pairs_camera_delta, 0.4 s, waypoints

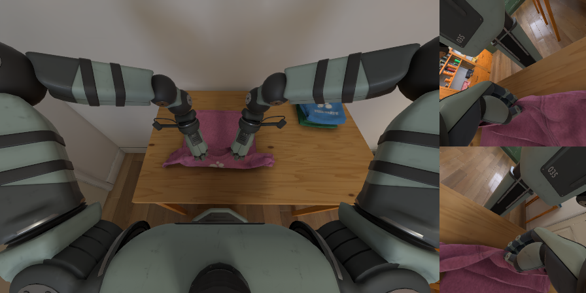R 81 29 526, 6 39 92, -49 81 -31, 0, tips 14 37 102, 18 47 105, 4 46 104, -11 42 102. L -84 31 534, -6 40 92, -52 -80 31, 0, tips 15 -38 102, 19 -49 106, 3 -47 104, -10 -42 102. Base. Head 0 60. Camera 563, 0 -50 -87

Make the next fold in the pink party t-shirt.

R: position x=+0 y=+73 z=-15 rotation rx=+7.3 ry=+3.6 rz=-2.0 thumb thumb_x=+1 thumb_y=+13 thumb_z=-6 index index_x=-1 index_y=-12 index_z=-5 middle middle_x=+0 middle_y=-3 middle_z=-2 ring ring_x=+0 ring_y=+0 ring_z=+0 | L: position x=+2 y=+64 z=-13 rotation rx=+6.8 ry=-3.5 rz=+1.9 thumb thumb_x=+0 thumb_y=-13 thumb_z=-6 index index_x=-1 index_y=+11 index_z=-4 middle middle_x=+1 middle_y=+4 middle_z=-2 ring ring_x=+0 ring_y=+0 ring_z=+0 | base forward=+0 left=+0 turn_left=+0.0
